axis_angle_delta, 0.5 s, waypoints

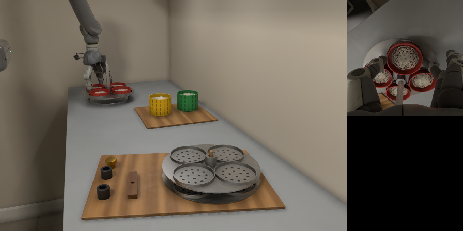R 498 419 75, 0 0 -100, 60 80 0, 92, tips 0 -60 176, 30 108 169, 0 55 178, -30 108 169. Base. Camera 277 -1125 434, 37 87 -33, 92 -39 -1

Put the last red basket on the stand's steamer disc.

position: 0.0 0.0 0.0; gripper: 10.4; thumb: 0.0 -0.5 0.0; index: 0.0 0.3 -0.2; middle: 0.0 0.7 0.0; ring: 0.0 0.3 -0.2
base: 0.0 0.0 0.0
